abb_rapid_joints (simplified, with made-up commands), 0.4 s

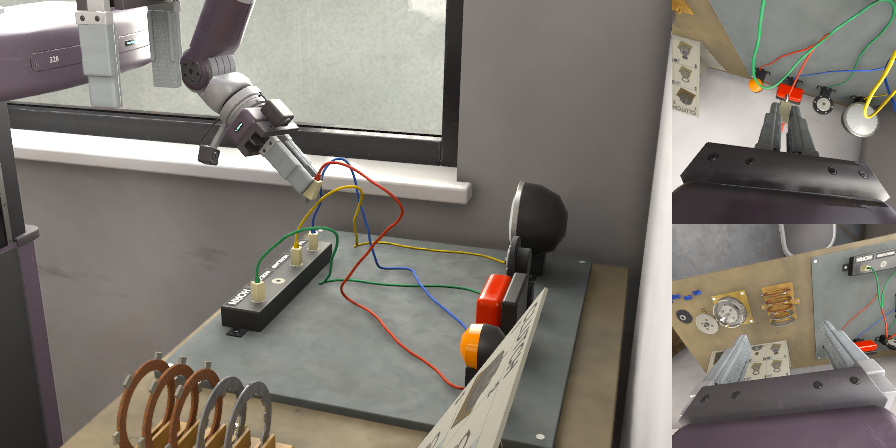R joints 9 4 23 118 0 36 -9, 356 -236 394, 0 0 -100, 0 100 0, 94. L joints -13 39 58 109 -1 -78 11, 384 109 201, 75 -19 -63, 12 98 -15, 14. Torso joints 942. Base. Camera 801 -902 531, -33 88 -34, 94 34 -1
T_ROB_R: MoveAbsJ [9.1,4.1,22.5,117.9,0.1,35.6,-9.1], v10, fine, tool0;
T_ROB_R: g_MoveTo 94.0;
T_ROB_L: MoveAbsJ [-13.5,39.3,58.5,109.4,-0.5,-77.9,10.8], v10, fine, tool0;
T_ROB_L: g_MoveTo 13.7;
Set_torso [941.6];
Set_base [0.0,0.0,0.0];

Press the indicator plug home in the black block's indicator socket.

T_ROB_R: MoveAbsJ [9.0,4.2,22.1,118.2,0.0,35.6,-9.0], v10, fine, tool0;
T_ROB_L: MoveAbsJ [-13.4,68.7,73.6,78.7,1.2,-107.7,3.2], v400, fine, tool0;
T_ROB_L: g_MoveTo 0.0;
